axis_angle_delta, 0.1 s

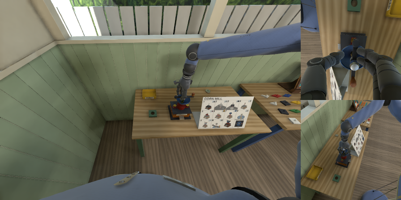R 749 -182 1024, 1 0 -100, 99 16 1, 36, tips 0 -31 177, 15 26 177, -15 30 178. Base. Camera 136 5 1615, 67 8 -74, 11 -99 0

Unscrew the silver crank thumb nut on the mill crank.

position: 1.5 -1.2 0.1; rotation: 0.88 0.48 0.06 0.4; gripper: 3.7; thumb: 0.0 0.0 0.0; index: 0.0 0.2 0.1; middle: 0.0 -0.1 0.0
base: 0.0 0.0 0.0
